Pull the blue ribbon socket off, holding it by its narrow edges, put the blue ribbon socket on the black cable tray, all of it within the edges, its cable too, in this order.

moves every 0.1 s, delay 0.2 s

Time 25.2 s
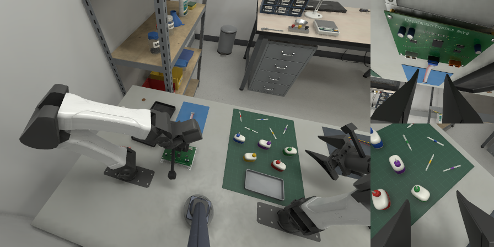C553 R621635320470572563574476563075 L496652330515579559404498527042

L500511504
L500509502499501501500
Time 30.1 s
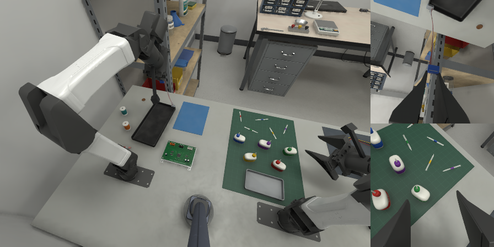C553 R621635320470572563574476563075 L476606378507576565401499512016

hold
L498499503
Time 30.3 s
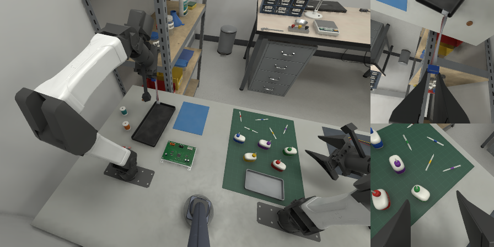C553 R621635320470572563574476563075 L468607381506576565400499510016

hold
hold
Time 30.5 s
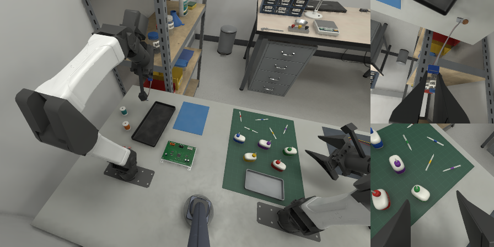C553 R621635320470572563574476563075 L466607382505576565400499509016

hold
hold
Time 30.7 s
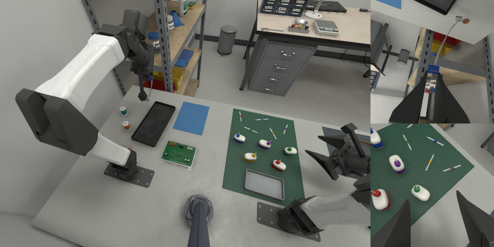C553 R621635320470572563574476563075 L466607382506576565401499510016

hold
hold
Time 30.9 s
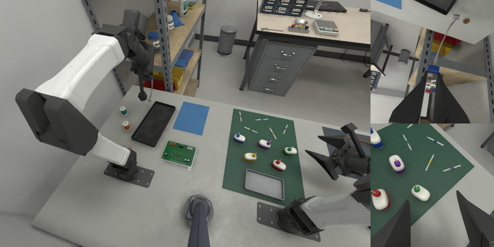C553 R621635320470572563574476563075 L466607382506576565401499510016

hold
hold
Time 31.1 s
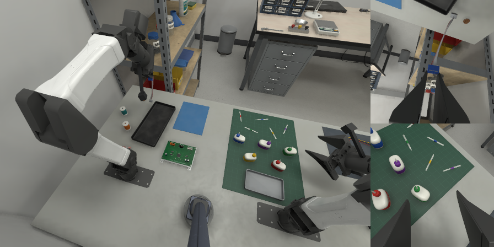C553 R621635320470572563574476563075 L466607382506576565401499511016

hold
hold
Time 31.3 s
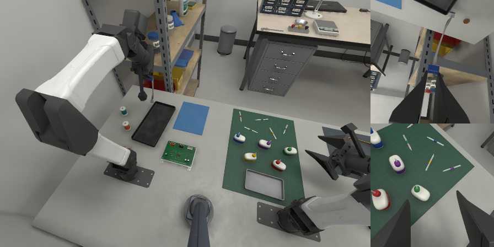C553 R621635320470572563574476563075 L466607382506576565401499511016

hold
hold
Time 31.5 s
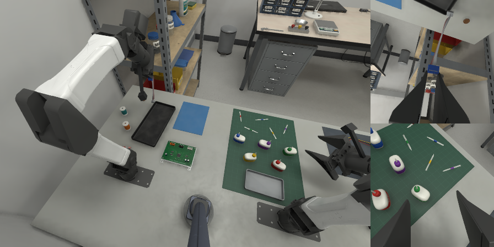C553 R621635320470572563574476563075 L466607382506576565401499511016

hold
hold
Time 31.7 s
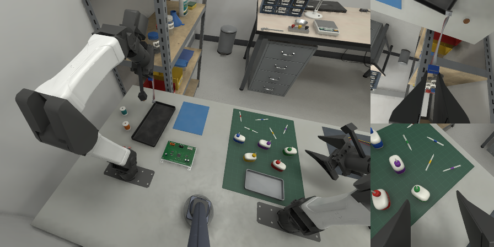C553 R621635320470572563574476563075 L466607382506576565401499511016

hold
hold
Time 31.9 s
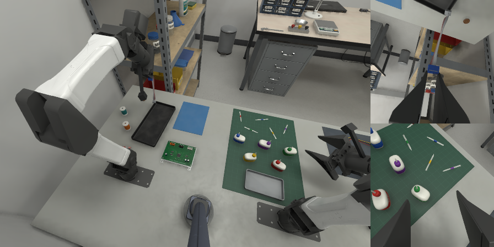C553 R621635320470572563574476563075 L466607382506576565401499511016

hold
hold
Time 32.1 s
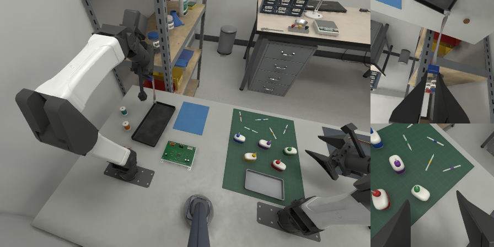C553 R621635320470572563574476563075 L466607382506576565401499511016

hold
hold
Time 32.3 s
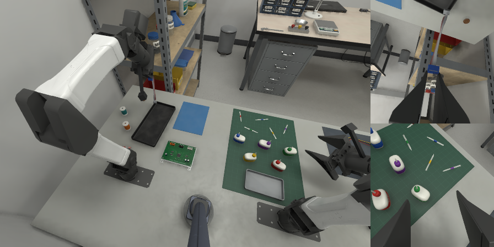C553 R621635320470572563574476563075 L466607382506576565401499511016

hold
hold
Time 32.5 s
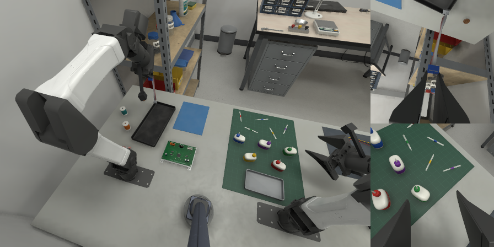C553 R621635320470572563574476563075 L466607382506576565401499511016

hold
hold
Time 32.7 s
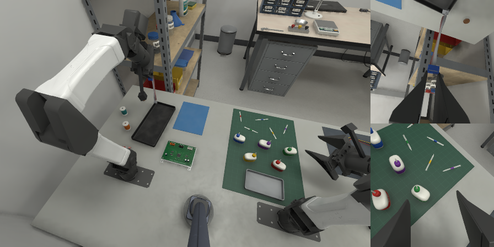C553 R621635320470572563574476563075 L466607382506576565401499511016

hold
hold
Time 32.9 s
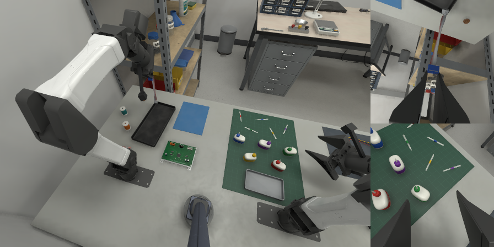C553 R621635320470572563574476563075 L466607382506576565401499511016

hold
hold
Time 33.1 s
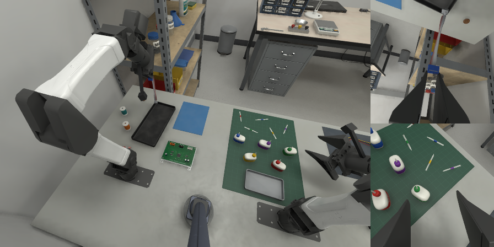C553 R621635320470572563574476563075 L466607382506576565401499511016

hold
hold
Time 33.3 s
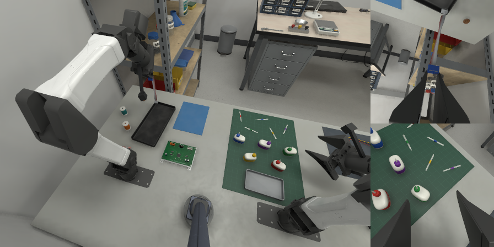C553 R621635320470572563574476563075 L466607382506576565401499511016

hold
hold
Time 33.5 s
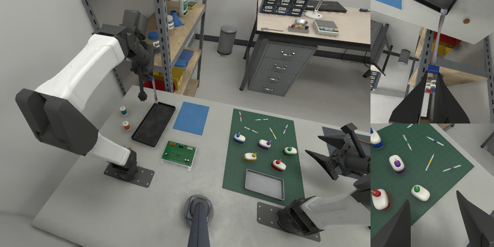C553 R621635320470572563574476563075 L466607382506576565401499511016

hold
hold
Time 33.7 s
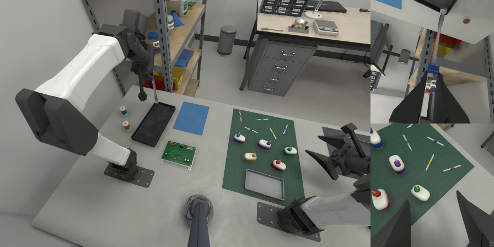C553 R621635320470572563574476563075 L466607382506576565401499511016

hold
hold
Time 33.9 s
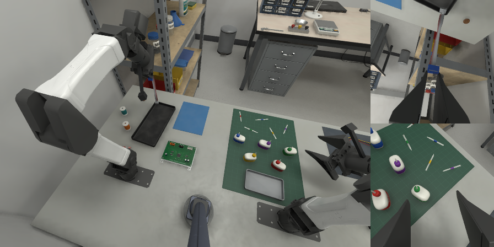C553 R621635320470572563574476563075 L466607382506576565401499511016

hold
hold
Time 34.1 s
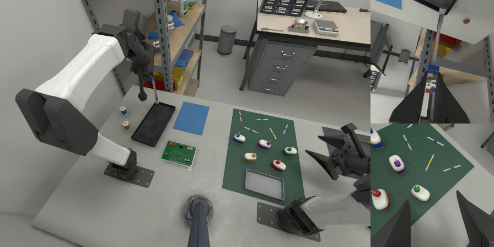C553 R621635320470572563574476563075 L466607382506576565401499511016

hold
hold
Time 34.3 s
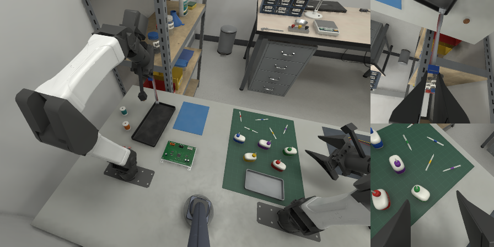C553 R621635320470572563574476563075 L466607382506576565401499511016

L501501500502500499500
L502506498503499498500
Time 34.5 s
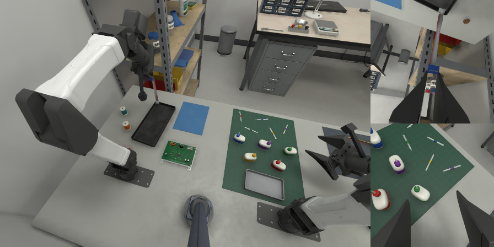C553 R621635320470572563574476563075 L466607382506576565401499511016

L500516491502498499500
L498525482501497499500
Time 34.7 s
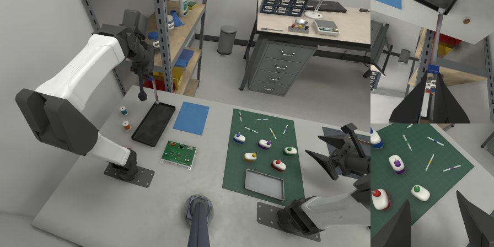C553 R621635320470572563574476563075 L466607382506576565401499511016

L495531470498496500500
L494534459496495500500
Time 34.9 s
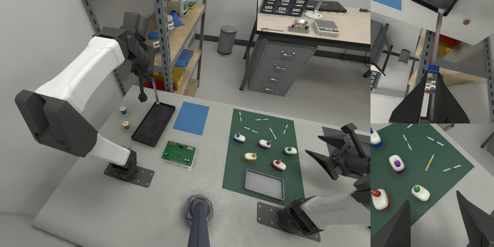C553 R621635320470572563574476563075 L466609381506576565401499511016

L492535450494494501500
L491537444493494501500
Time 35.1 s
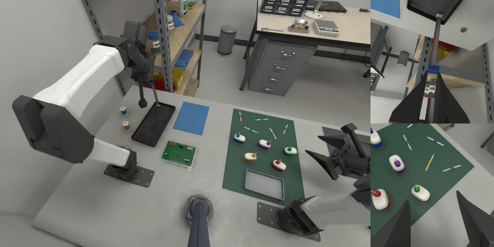C553 R621635320470572563574476563075 L465615377506577564400499510016

L491540444492493501500
L490544446492493501500
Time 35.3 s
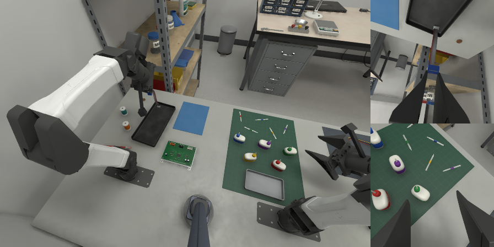C553 R621635320470572563574476563075 L465620370505579561400499509016

L492548455494493500500
L495550464496493499500
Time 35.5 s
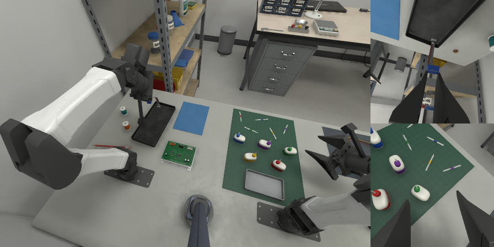C553 R621635320470572563574476563075 L464625362504580560400499508016

L498552471497493499500
L500552477498494498500
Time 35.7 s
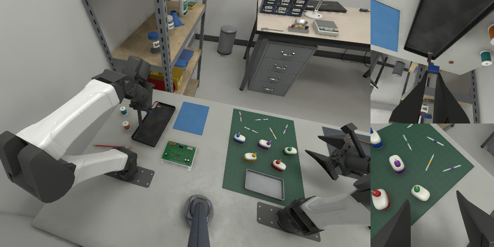C553 R621635320470572563574476563075 L463631355503582557400499506016

L501549484499495498500
L500543489500496499500
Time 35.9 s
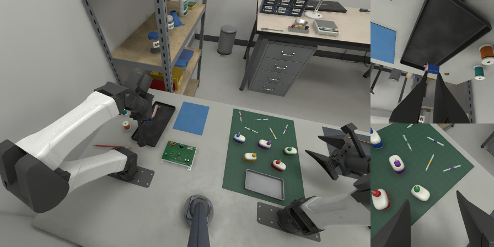C553 R621635320470572563574476563075 L462640349501585553400499504016

L500534494
L501525498502498499500
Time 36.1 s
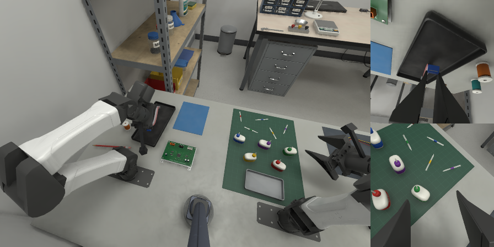C553 R621635320470572563574476563075 L462648344500586551400499503016

L501516501503498499500
L501510503
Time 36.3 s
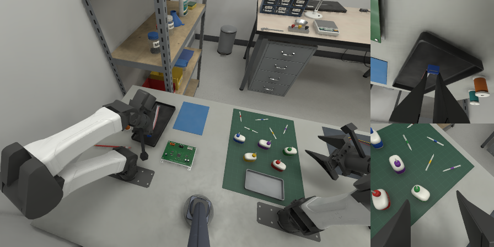C553 R621635320470572563574476563075 L461654342499587549400498502016

L501505503
hold
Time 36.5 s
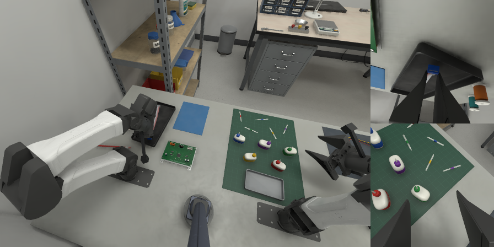C553 R621635320470572563574476563075 L461658341499587548400498502016

L500502502502499500500
L500502502
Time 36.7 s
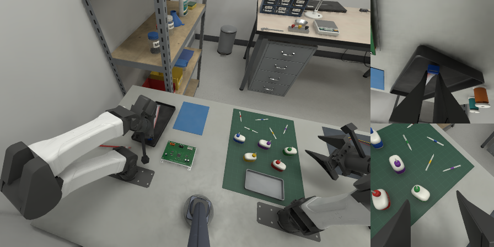C553 R621635320470572563574476563075 L461658341499587549400498501016

hold
L500503501501499500514
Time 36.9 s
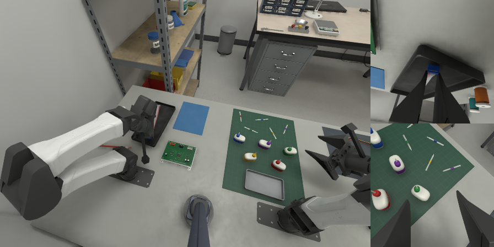C553 R621635320470572563574476563075 L461658342500587550400499501016

hold
hold
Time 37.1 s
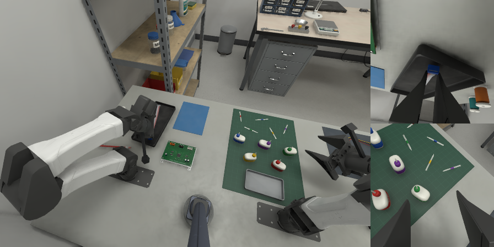C553 R621635320470572563574476563075 L461658342500587550400499501017

hold
L499502500
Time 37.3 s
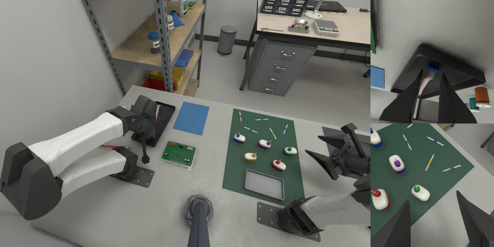C553 R621635320470572563574476563075 L461658342500587550400499501030

L498496498499499501500
L496489497498500501500
L495478494497501501500
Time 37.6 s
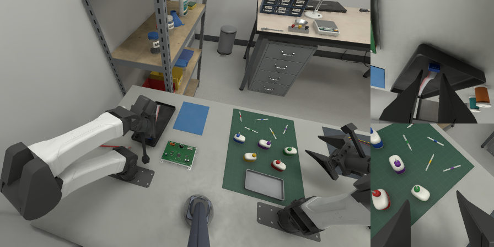C553 R621635320470572563574476563075 L461658342500587550400499501030

L496466495496502501500
L499455497
